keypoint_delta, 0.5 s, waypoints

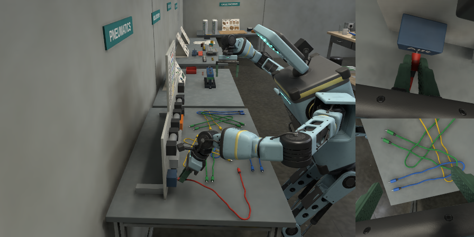R 296 476 1731, -4 97 -24, -99 -1 10, 110. L 5 694 969, -50 86 4, 7 -1 100, 12. Base. Camera 761, -1 40 91, 100 2 0

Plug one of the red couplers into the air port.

R499500500500501500500501500 L490500500498500487500500511 B500500500
